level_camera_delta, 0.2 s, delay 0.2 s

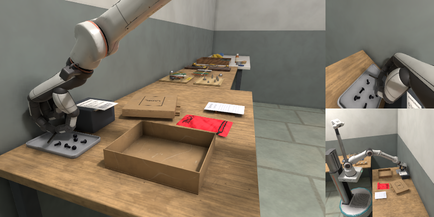R -295 260 534, -2 100 8, -99 -3 16, 0, tips 25 57 154, 26 76 156, 9 63 90, -14 59 80, -31 59 73. Base. Camera 283, 0 33 95, 100 -1 0

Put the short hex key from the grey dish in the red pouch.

R536458498495509496500t501503499i501497499m500501499r499502499l501500500 B500500500
